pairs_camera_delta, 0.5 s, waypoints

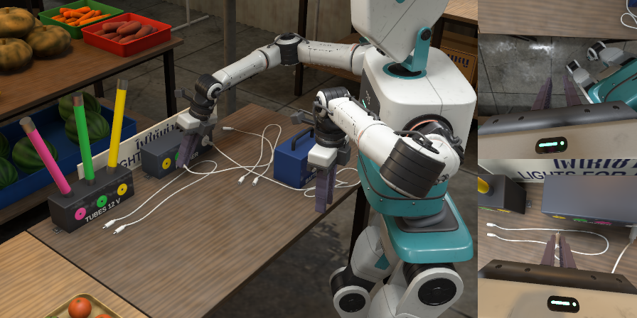R -170 9 1841, -33 82 46, 62 -18 77, 11. L 196 101 1398, 0 84 54, 49 -47 74, 29. Base. Camera 1068, 0 -84 -54

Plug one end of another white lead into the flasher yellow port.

R: position x=-17 y=+12 z=+17 rotation rx=+0.1 ry=-0.2 rz=+0.5 grip=-11 | L: position x=+0 y=+0 z=+0 rotation rx=+0.0 ry=+0.0 rz=+0.0 | base forward=+0 left=+0 turn_left=+0.0
